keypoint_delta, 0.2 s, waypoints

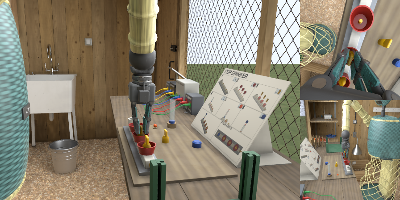R -25 276 847, -1 100 0, 98 1 19, 17. Base. Camera 374, 0 21 98, 100 -1 0

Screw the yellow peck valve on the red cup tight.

R500500500492500499508500501 B500500500
